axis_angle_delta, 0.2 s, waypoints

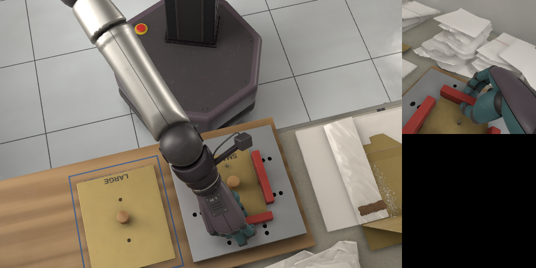R 714 222 55, -10 37 -92, 91 41 6, 16, tips 16 35 123, 22 66 123, 4 65 123, -10 40 66, -22 39 60. Camera 977 164 1094, -39 -5 -92, -13 99 0

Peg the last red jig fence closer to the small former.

position: -0.4 -0.2 4.7; gripper: 7.3; thumb: -0.1 -3.2 0.1; index: 0.1 2.5 0.2; middle: 0.1 2.6 0.3; ring: 0.0 0.0 0.0; little: 0.1 0.0 -0.1
